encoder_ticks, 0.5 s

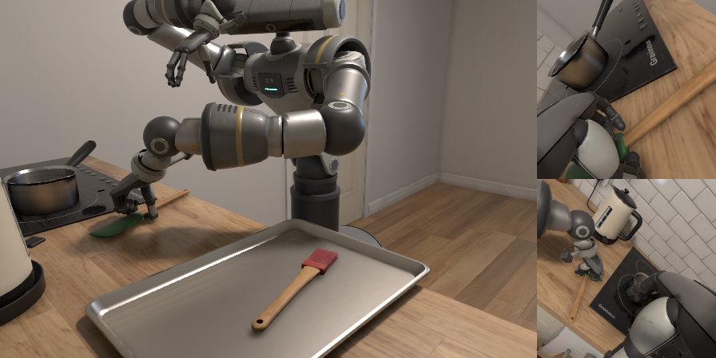R joints 142 26 -82 127 -91 98 -79, 467 6 254, 0 0 -100, 100 0 0, 81, tips 13 -10 103, 18 89 104, 3 90 105, -11 90 102, -24 88 86. L joints 94 39 -78 87 92 -57 -27, 679 84 -2, 0 0 -100, -37 93 0, 18, tips 14 -18 90, 14 -60 91, 5 -37 61, -9 -34 54, -18 -33 49. Torso joints 188. Camera 1010 820 307, -66 -70 -29, -72 69 -3
3660,2338,1115,3497,1015,3157,1154,81,13,-10,103,18,89,104,3,90,105,-11,90,102,-24,88,86,3113,2489,1164,3032,3100,1403,1746,18,14,-18,90,14,-60,91,5,-37,61,-9,-34,54,-18,-33,49,188

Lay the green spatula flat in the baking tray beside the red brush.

3660,2339,1115,3497,1015,3157,1154,81,13,-10,103,18,89,104,3,90,105,-11,90,102,-24,88,86,3110,2482,1167,3010,3106,1400,1726,0,16,-40,83,18,-40,84,6,-37,57,-9,-34,52,-17,-33,47,188
